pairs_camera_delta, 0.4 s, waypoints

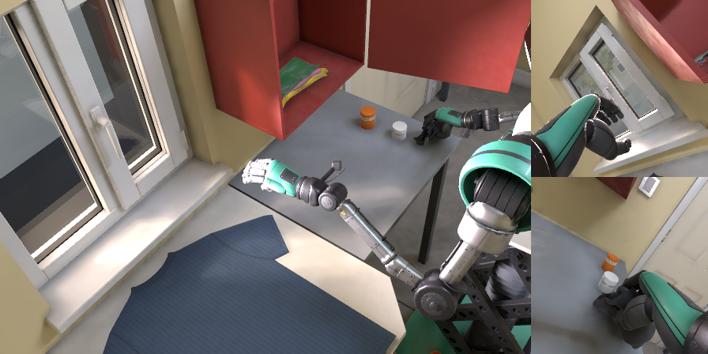R 562 -150 1909, -30 51 81, -66 -72 21, 14, tips 16 37 123, 21 64 125, 4 66 125, -12 63 122, -28 62 109. L -18 5 1457, -62 21 76, 64 70 32, 40, tips 15 -20 124, 21 -74 125, 4 -74 125, -12 -74 121, -27 -77 109. Base. Camera 2169, -9 -67 -73

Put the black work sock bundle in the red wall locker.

R: position x=-28 y=-2 z=-31 rotation rx=+2.8 ry=-0.6 rz=+4.8 grip=-13 thumb thumb_x=+0 thumb_y=+3 thumb_z=-1 index index_x=-1 index_y=-5 index_z=-1 middle middle_x=+0 middle_y=-3 middle_z=-1 ring ring_x=+0 ring_y=-3 ring_z=+0 little little_x=+0 little_y=-2 little_z=+0 | L: position x=+0 y=+0 z=+0 grip=+1 thumb thumb_x=+0 thumb_y=+0 thumb_z=+0 middle middle_x=+0 middle_y=-1 middle_z=+0 ring ring_x=+0 ring_y=+0 ring_z=+0 little little_x=+0 little_y=+1 little_z=+0 | base forward=+0 left=+0 turn_left=+0.0
